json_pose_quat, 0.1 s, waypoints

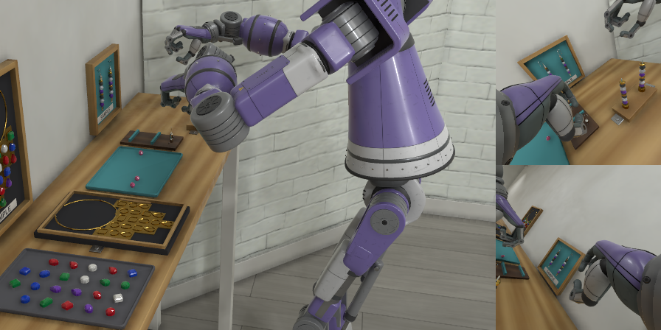R 604 -157 156, 37 58 -72, 40 60 69, 10, tips 17 29 106, 18 65 108, 6 43 74, -10 40 66. L 478 47 88, 12 -20 -97, -98 11 -14, 7, tips 17 -31 106, 18 -63 108, 7 -43 74, -10 -40 66. Base. Camera -265 1495 729, 32 -84 -44, -93 -37 4
{"right": {"position": [0.604, -0.157, 0.156], "rotation": [0.103, 0.267, 0.889, 0.358], "gripper": 0.010, "thumb": [0.017, 0.029, 0.106], "index": [0.018, 0.065, 0.108], "middle": [0.006, 0.043, 0.074], "ring": [-0.010, 0.040, 0.066]}, "left": {"position": [0.478, 0.047, 0.088], "rotation": [0.021, 0.658, -0.743, 0.116], "gripper": 0.007, "thumb": [0.017, -0.031, 0.106], "index": [0.018, -0.063, 0.108], "middle": [0.007, -0.043, 0.074], "ring": [-0.010, -0.040, 0.066]}, "base": [0.000, 0.000, 0.000]}

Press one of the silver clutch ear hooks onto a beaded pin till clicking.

{"right": {"position": [0.604, -0.158, 0.156], "middle": [0.006, 0.043, 0.075], "ring": [-0.010, 0.040, 0.067]}, "left": {"position": [0.485, 0.071, 0.068], "rotation": [0.028, 0.643, -0.752, 0.140], "middle": [0.007, -0.044, 0.074], "ring": [-0.010, -0.040, 0.065]}}
